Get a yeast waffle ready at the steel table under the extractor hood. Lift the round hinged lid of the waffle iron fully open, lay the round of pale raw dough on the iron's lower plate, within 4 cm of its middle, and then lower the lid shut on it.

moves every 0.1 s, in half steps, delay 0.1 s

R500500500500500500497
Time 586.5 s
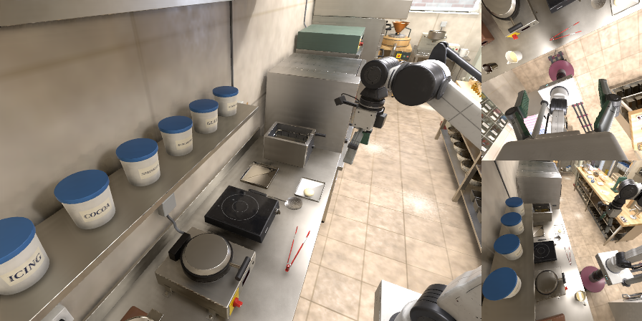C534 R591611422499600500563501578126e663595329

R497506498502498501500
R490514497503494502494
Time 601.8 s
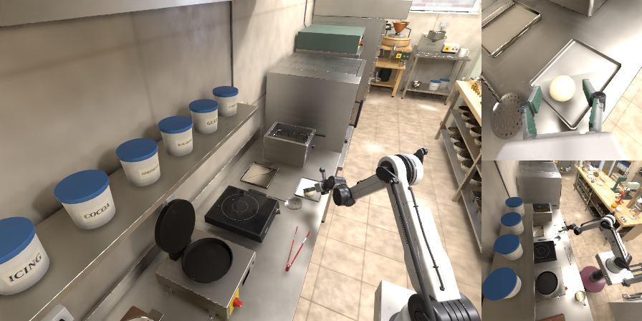C534 R609764558472571565592501539082e638636432

R491540518
R497524510
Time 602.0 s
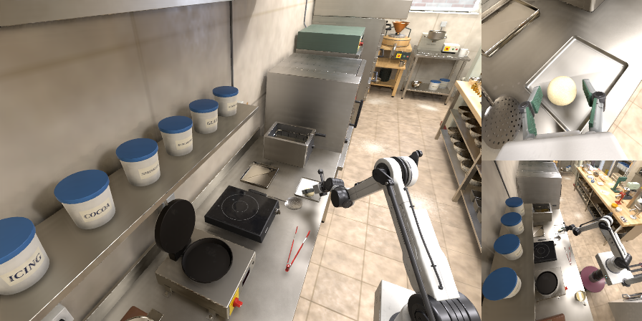C534 R608769560472571565592501539082e637640435

R498512503500500500497
hold
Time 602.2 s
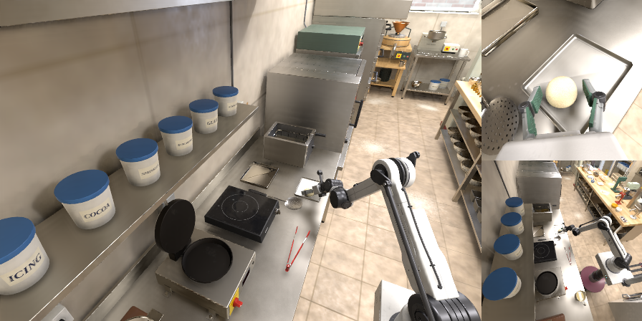C534 R607771561472571565592501539082e637642437

R500500500500500500462
hold
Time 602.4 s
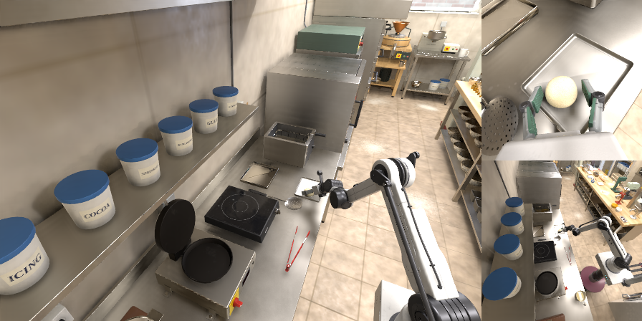C534 R607771561472571565592501539077e637643437

hold
hold
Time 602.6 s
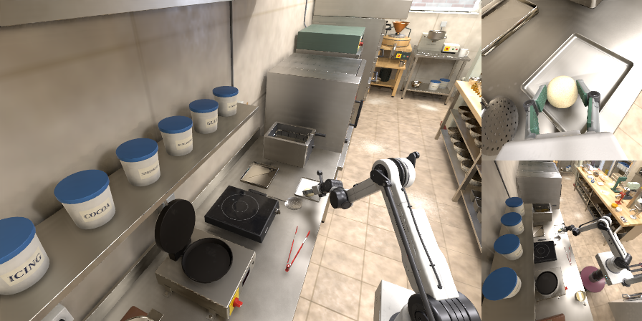C534 R607771561472571565592501539055e637643437

hold
R500502500500500500497
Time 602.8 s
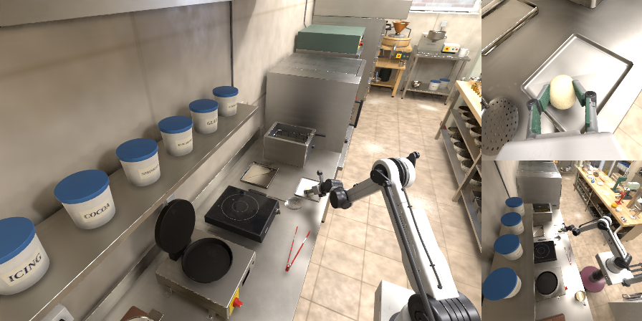C534 R607771561472571565592501539045e637643437

R500498500
R498488499
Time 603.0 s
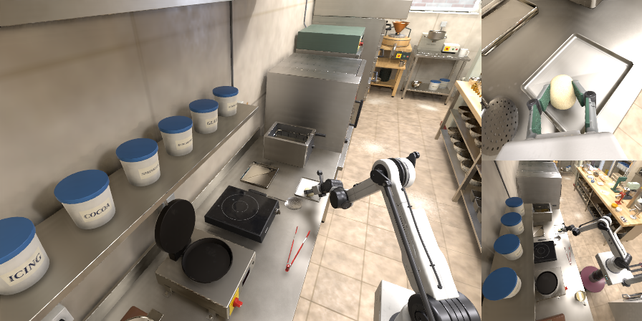C534 R607771561472571565592501539043e637643437

R495472497
R492446493
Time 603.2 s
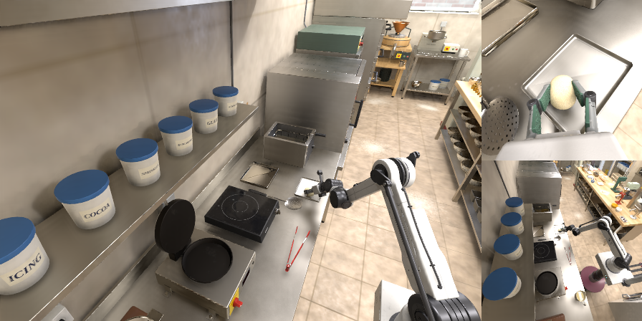C534 R607770561472571565592501539043e637642437

R490426489
R490426489
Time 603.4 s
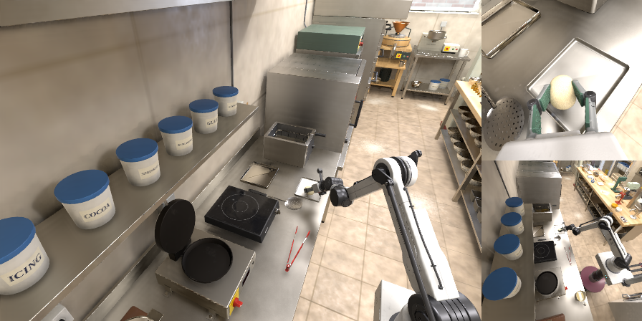C534 R607766560472571565592501539043e637640435

R492440490
R494466494
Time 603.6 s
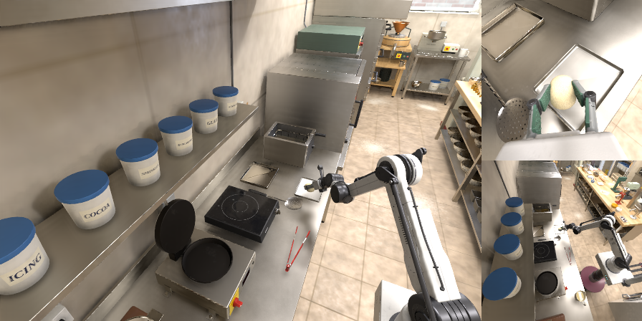C534 R606759559472571565592501539043e637635432

R497484498
hold
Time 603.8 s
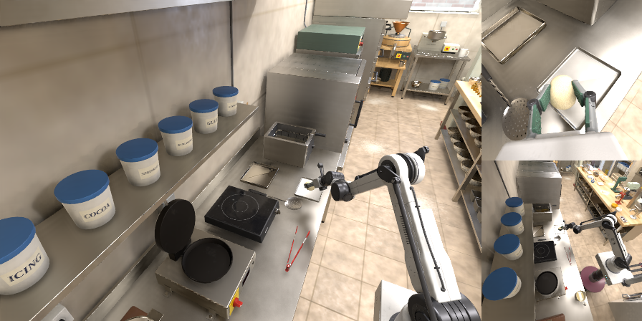C534 R605756559472571565592501539043e637633429

hold
hold
R494490494500498500500
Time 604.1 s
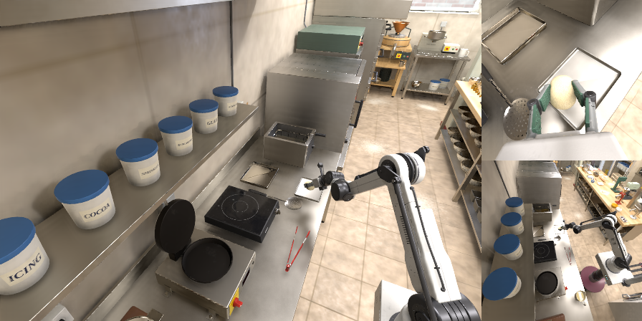C534 R605756559472571565592501539042e637632429

R485476486500496500500
R469450470500492500500
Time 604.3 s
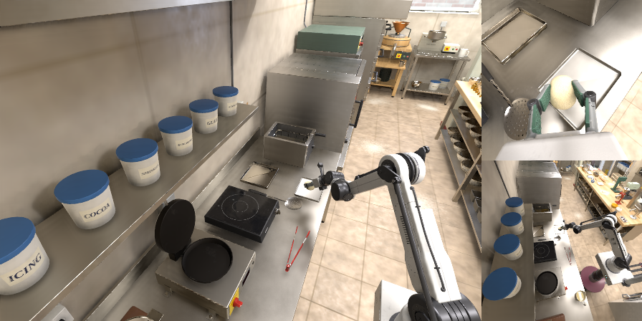C534 R605755559471571565592501540042e637632429

R454428456501488498500
R442408442501484498500
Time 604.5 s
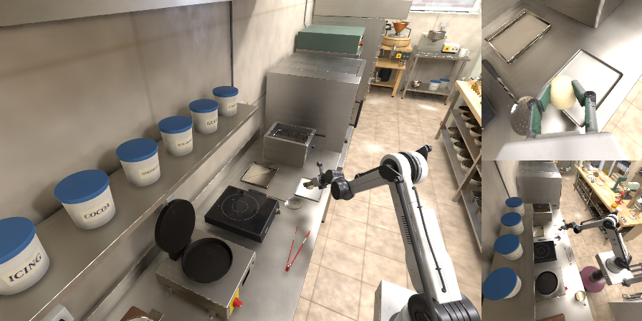C534 R602751556470571564591501542042e636630427

R432398434500482500500
R425398427500480500500
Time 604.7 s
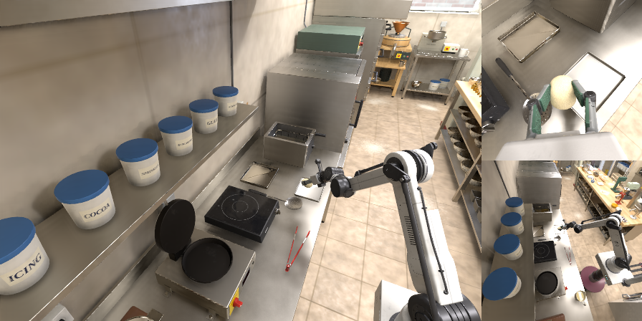C534 R597743551468571563589500546042e636624421

R421404425500480500500
R414416418500480500500
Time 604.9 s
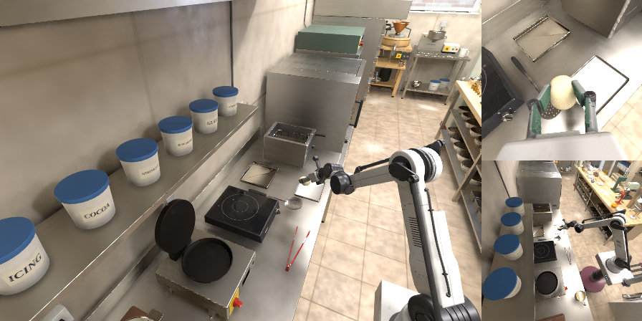C534 R591735545464571561586500551042e635618414

R410426413500480500500
R404438407500480500500
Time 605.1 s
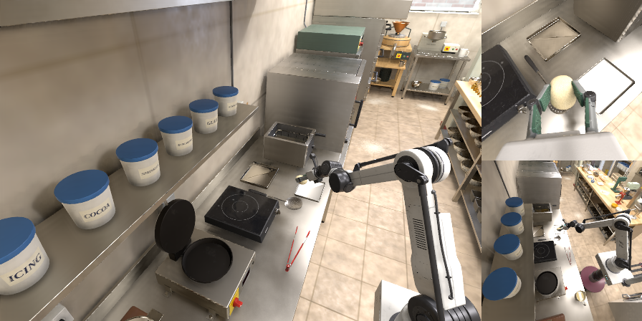C534 R584728538461571558583500556042e634613407

R400450403499480502500
R397466399499480502500
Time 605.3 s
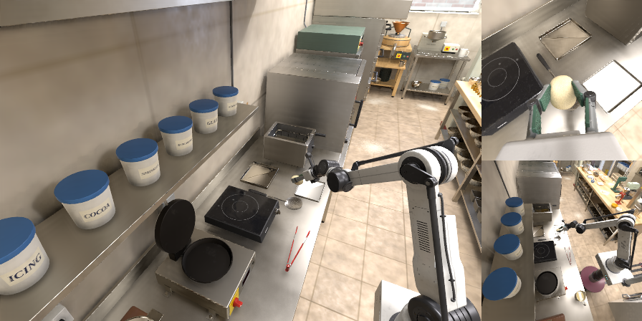C534 R576723531458571556580499560042e633609401

R396478398499478502500
R396488398500478500500
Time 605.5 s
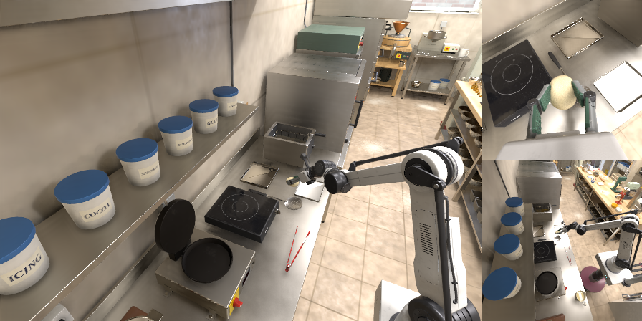C534 R567720522455571553576500565042e632607395

R394494397500478500500
R394498397500480500500
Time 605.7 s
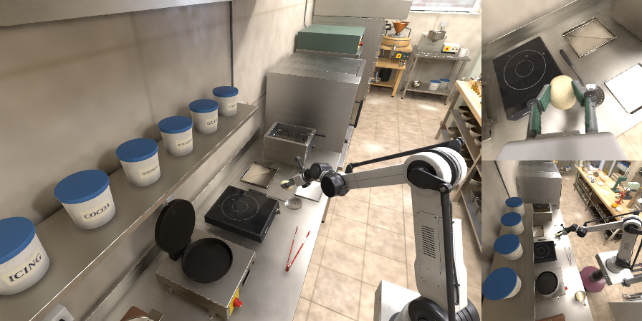C534 R558719514452571551572500569042e630605391

R394500397500480500500
R394500397499480502500
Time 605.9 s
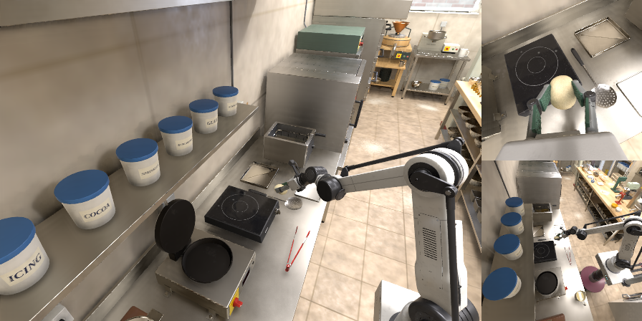C534 R549719505449571548568499573042e628604388

R394500397499480502500
R394500397497480501500
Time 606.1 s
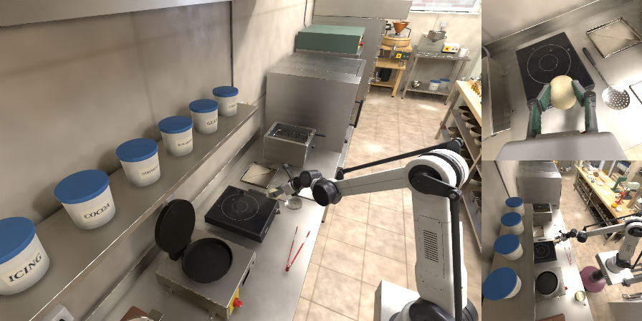C534 R540719497446571545564500577042e627603385

R394500397498480499500
R394500397498478499500
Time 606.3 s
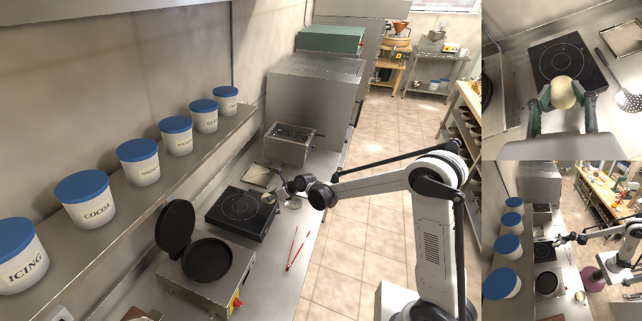C534 R531719488444572542559500580042e625602382

R395498395500478500500
R395500395500478500500
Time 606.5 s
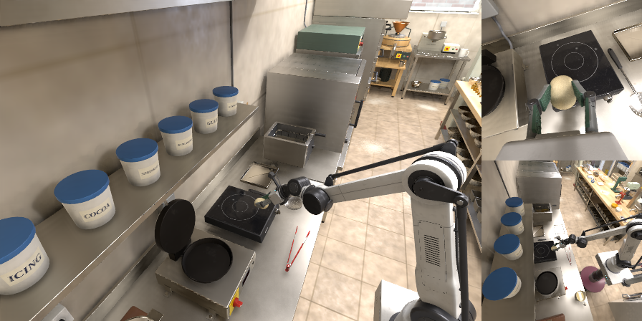C534 R523719479442572538555500584042e622602380

R395500395500480500500
R394500397499480502500
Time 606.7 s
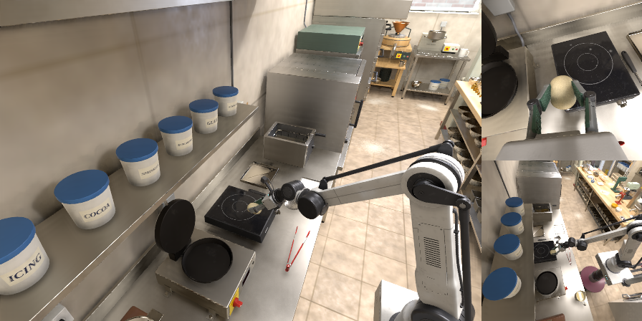C534 R514719471440572535549499587042e620602378

R394500397499480502500
R394498397497480501500
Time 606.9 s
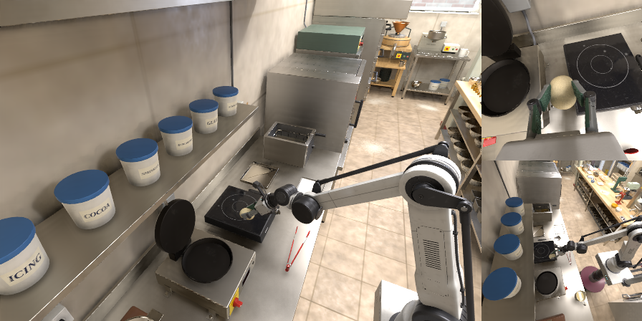C534 R505719462438572531545499589042e617602376

R394500397498480499500
R394504397500480500500
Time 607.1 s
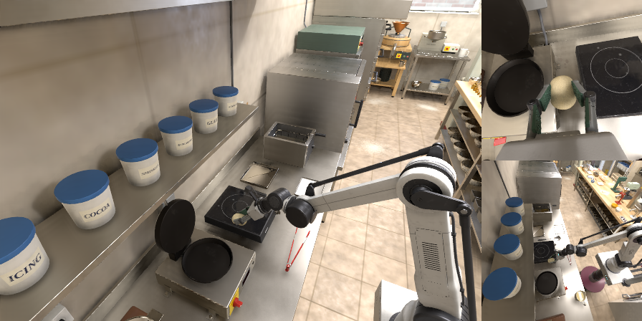C534 R496719454436572528539500592042e615603374

R397510396500480500500
R401520401499480502500
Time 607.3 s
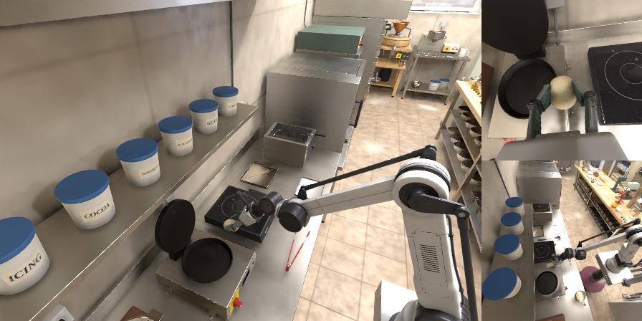C534 R487719445435572524534500594042e611604373

R408532408499480502500
R419552421499482502500
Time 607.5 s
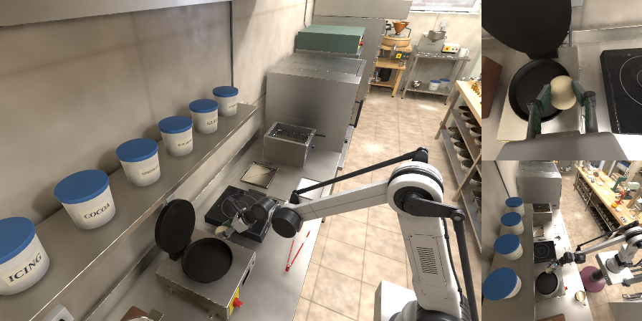C534 R479721437434572520529500596042e607605372

R432568431500482500500
R443582443498484499500
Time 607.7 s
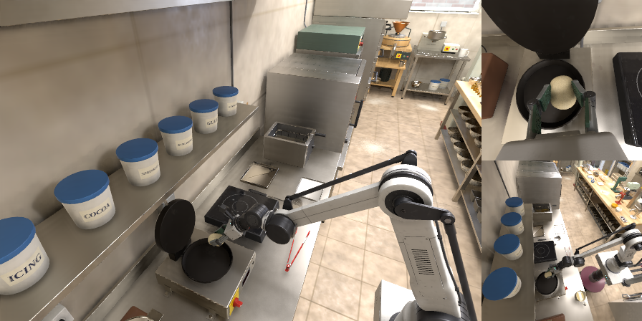C534 R472725430433572517524500597042e602608372

R455588454498484499500
R468578467498488499500
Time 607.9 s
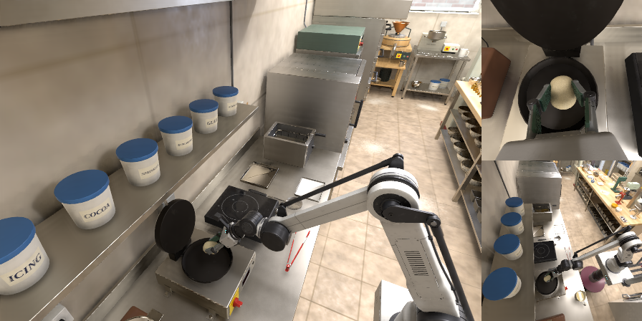C534 R467732425432572514520500598042e596611373

R480564479500492500500
R490548489500496500500
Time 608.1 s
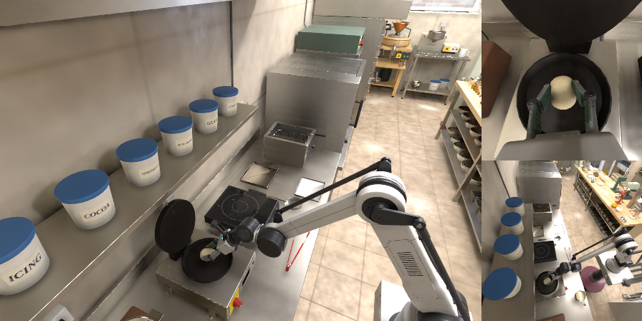C534 R464739423432572511516500599042e590615375

R496536495
R498524499
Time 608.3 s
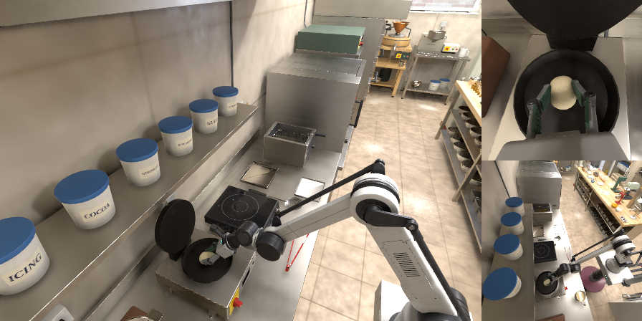C534 R464743422432572511515500599042e587617376

hold
hold
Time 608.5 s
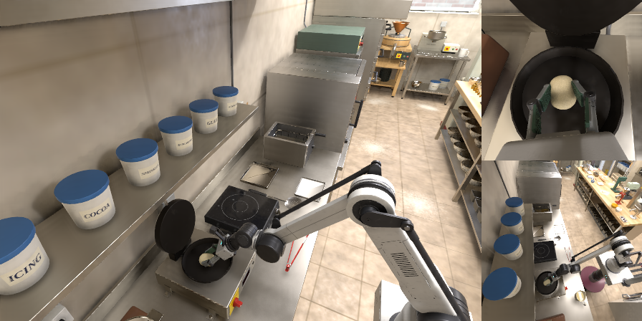C534 R463745422432572510515500599042e586619376

hold
R500500500498500499537
hold
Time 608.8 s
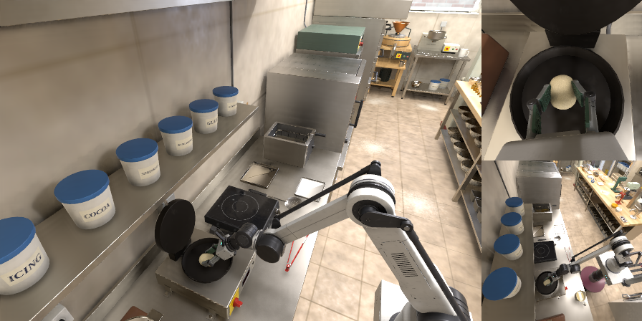C534 R463745422432572510515500599042e586619376

hold
hold
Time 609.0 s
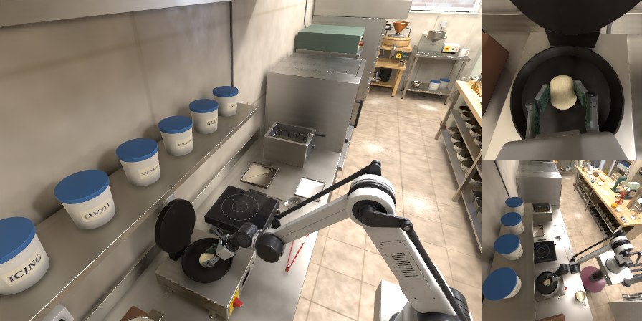C534 R464745422432573510515501599056e586619376

hold
hold
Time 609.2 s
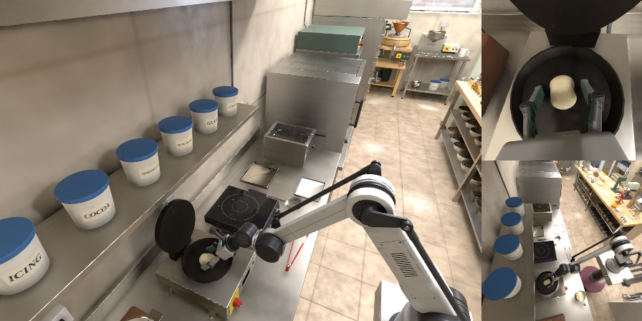C534 R464745422432573510515501599079e586619376

R502498501502500501500
R504492500504498500500
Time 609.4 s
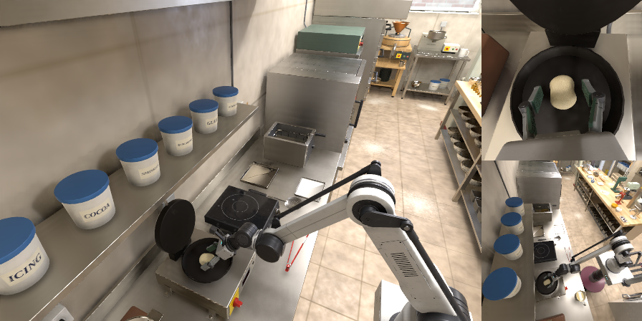C534 R464745422432573510515501599079e586619377

R507482500510494503500
R515460498519490504500
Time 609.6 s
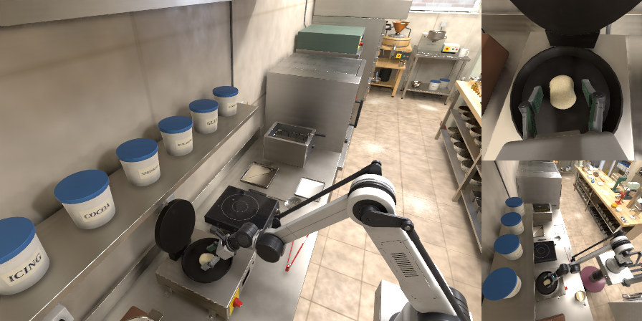C534 R464744422432572510514499599079e586619376

R525442497526486507500
R533422496534484509500
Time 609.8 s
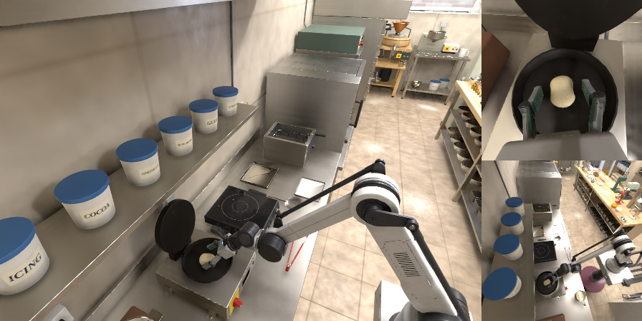C534 R465741422430571512511494599079e588617376

R534412497538482511500
R526404499542480511500
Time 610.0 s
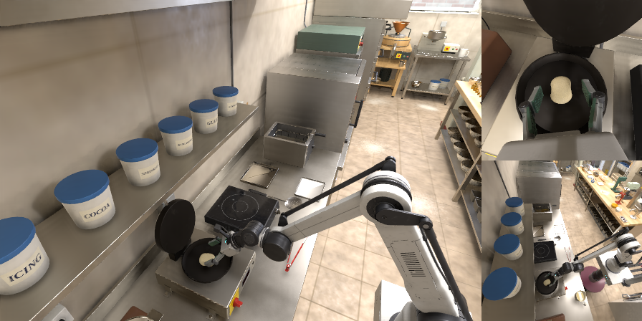C534 R468734421428568516507485599079e592613373

R515402502542478511494
R500400507542478511500
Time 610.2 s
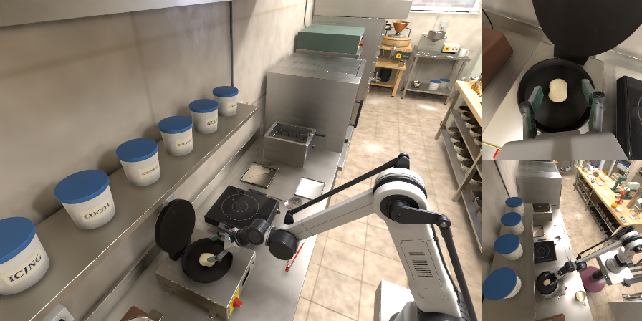C534 R470726421425563519502473596079e598609370

R487402511542480511489
R475402515541480513500
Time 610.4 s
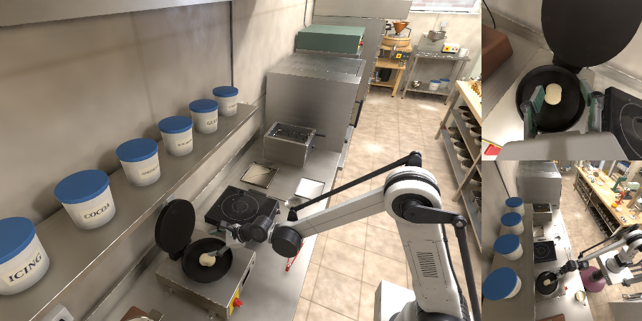C534 R470718422422559521496462592071e603606368

R465406516543480514495
R458406519543478514500
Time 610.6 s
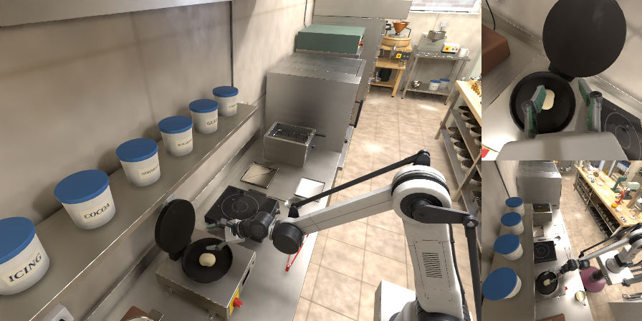C534 R468710423419554523492451587066e606604366

R455408520544478512495
R455408520542478511500
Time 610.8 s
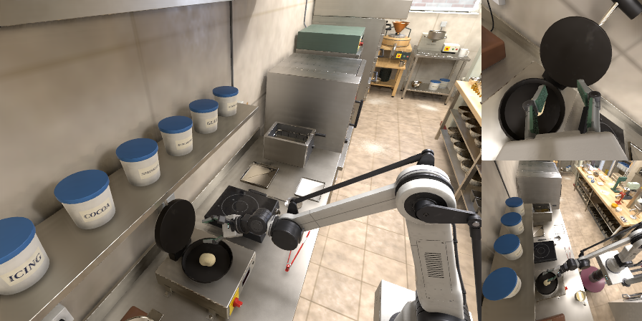C534 R465702425416548524489440579061e608603365

R455408520541480513495
R455408520541480513500
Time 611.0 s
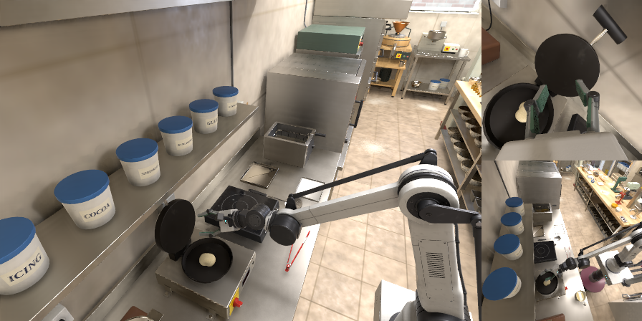C534 R461695426413543524486431571056e609603365

R455408520543480514495
R451410520543478514500
